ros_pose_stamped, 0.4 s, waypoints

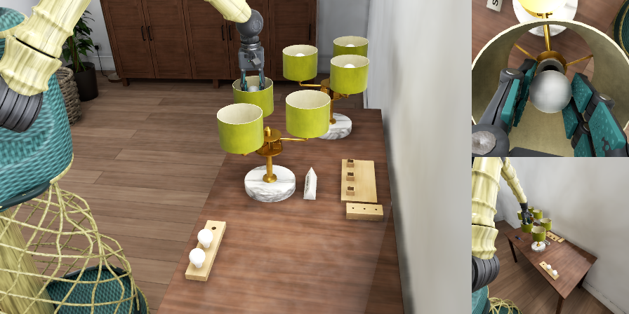R 791 -138 319, 0 0 -100, -85 53 0, 42. Base. Camera 143 -1369 937, 35 77 -53, 89 -46 -7
pose: {position: {x: 0.7911, y: -0.1377, z: 0.3189}, orientation: {x: -0.482, y: 0.876, z: 0.000, w: 0.000}}
gripper: {position: 0.0419}
base: {forward: 0.0000, left: 0.0000, turn_left: 0.000}

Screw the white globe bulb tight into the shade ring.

pose: {position: {x: 0.7914, y: -0.1378, z: 0.3184}, orientation: {x: -0.159, y: 0.987, z: -0.001, w: 0.001}}
gripper: {position: 0.0392}
base: {forward: -0.0001, left: 0.0000, turn_left: 0.000}
